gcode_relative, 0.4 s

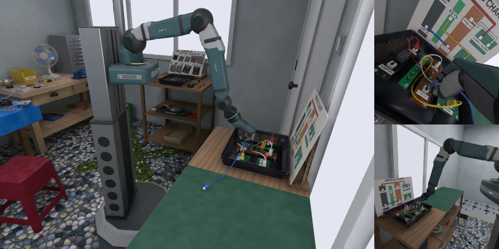R 621 -146 840, 8 5 -100, 92 -38 5, 2, tips 15 35 124, 16 59 125, 7 45 64. Base. Camera 376 -1080 1358, -4 91 -42, 100 6 2

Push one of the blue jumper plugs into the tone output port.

G91 G1 X-3.4 Y-3.0 Z3.8 A0.0 B0.0 C-0.4 S0.0
